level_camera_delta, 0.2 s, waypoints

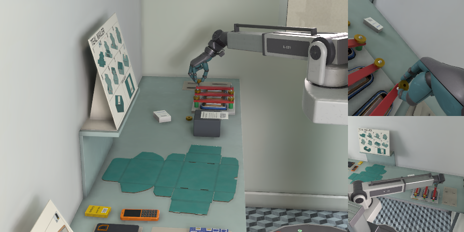R 120 852 2659, -1 100 2, -99 -1 -17, 20, tips 15 26 122, 23 60 122, 6 63 123, -8 28 64, -17 31 56. Base. Camera 941, 0 37 93, 100 0 0

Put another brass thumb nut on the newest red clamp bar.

R500504500500500500485t502519494i498492498m500490496r500500499l500500501 B500500500
